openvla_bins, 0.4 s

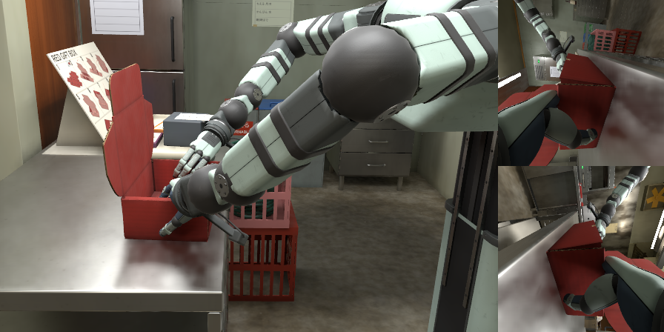R -134 31 1059, -60 80 3, -2 2 -100, 29, tips 14 19 104, 17 62 105, 3 60 105, -10 61 102. L -141 98 850, -59 65 47, -3 57 -82, 30, tips 12 -19 104, 18 -62 105, 3 -60 105, -11 -61 102. Base. Camera 1244, 2 -95 -31

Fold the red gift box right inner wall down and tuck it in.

130 128 125 174 130 125 113 127 127 128 128 129 128 128 131 128 128 130 128 131 127 130 81 127 126 113 128 131 128 128 129 128 128 126 128 128 126 128 128 128 128
